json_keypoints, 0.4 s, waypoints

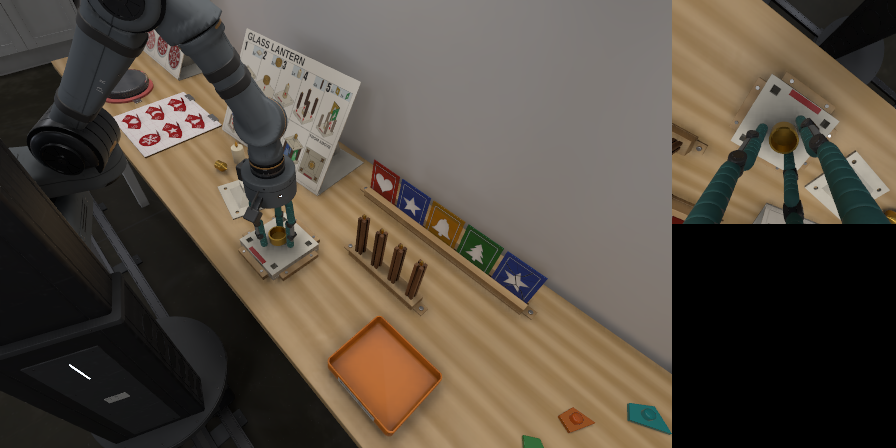R -44 -448 845, 0 1 -100, -13 99 1, 52. Base. Camera -571 -370 1490, 60 -25 -76, -36 -93 2
{"arm": {"points": [-43.6, -448.8, 964.7, -39.0, -483.7, 844.4, -48.5, -412.6, 844.9]}, "base": [0.0, 0.0, 0.000]}

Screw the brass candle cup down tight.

{"arm": {"points": [-45.1, -448.7, 964.7, -41.0, -463.4, 844.6, -47.8, -432.4, 844.8]}, "base": [-0.1, 0.0, 0.000]}
